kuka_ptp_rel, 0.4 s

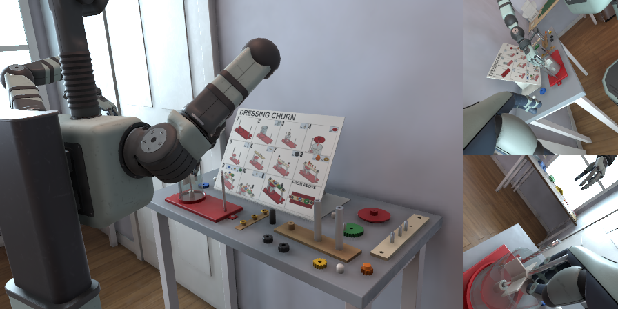R joints 133 27 43 124 10 -5 -69, 408 -7 97, 4 7 -100, 26 96 8, 0, tips 13 34 104, 20 46 105, 5 44 105, -8 36 47. L joints 157 55 27 81 75 -67 -149, 419 381 228, -1 -1 -100, -17 98 -1, 81, tips 12 11 103, 20 -90 104, 5 -89 105, -8 -34 55. Torso joints 681. Base. Camera -477 -715 469, 81 51 -27, 52 -85 -7

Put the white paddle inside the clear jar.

R: PTP_REL {A1 -0.97, A2 -0.24, A3 -0.43, A4 0.06, A5 -0.43, A6 0.98, A7 -0.68}
